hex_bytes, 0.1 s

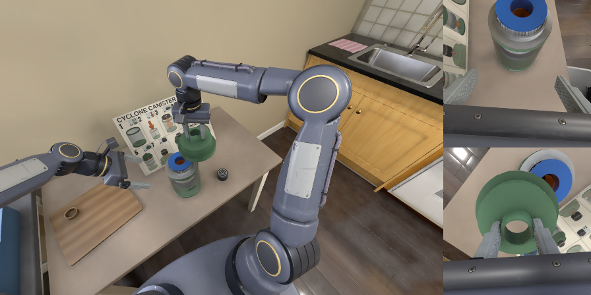R -92 442 435, 1 100 0, -100 1 6, 43. L -283 537 338, 57 77 30, 47 0 -88, 110. Base. Camera 748, 0 76 65, 100 0 0

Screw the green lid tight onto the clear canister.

85C8EB8257F77FF6C4AE3800800800800800800008800800800
